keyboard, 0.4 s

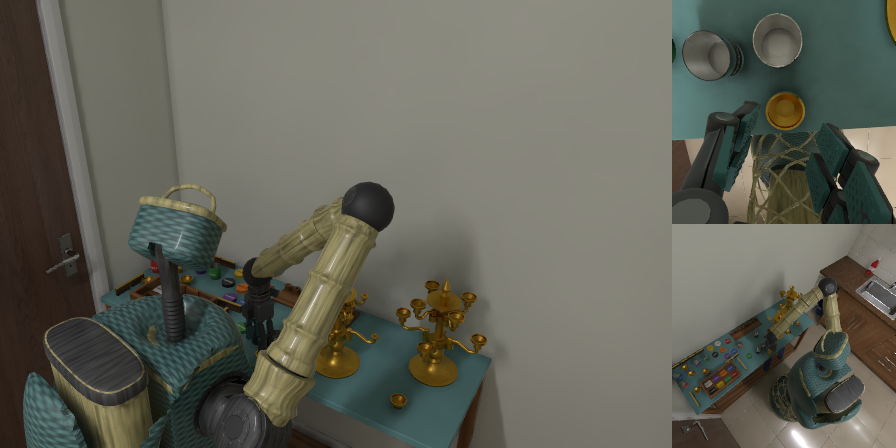R -185 1080 1325, 0 100 0, 64 0 -77, 54. Camera 1174, 2 46 89, 100 -4 0

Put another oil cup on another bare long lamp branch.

> a2 f4 s1
